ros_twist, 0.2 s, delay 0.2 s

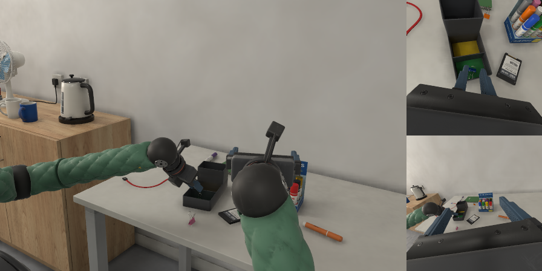R 616 -356 1068, 93 35 -7, 35 -93 2, 110. L 864 -29 808, 66 -14 -74, -21 -98 0, 26. Base. Camera -74 -624 1339, 81 49 -30, 53 -85 3

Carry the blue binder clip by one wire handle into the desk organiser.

right_twist: {linear: {x: -0.002, y: 0.001, z: 0.002}, angular: {x: 0.00, y: 0.00, z: 0.00}}
right_gripper: {position: 0.110}
left_twist: {linear: {x: -0.117, y: 0.025, z: 0.141}, angular: {x: 0.00, y: -0.01, z: -0.01}}
left_gripper: {position: 0.069}
cmd_vel: {linear: {x: 0.000, y: 0.000}, angular: {z: 0.00}}
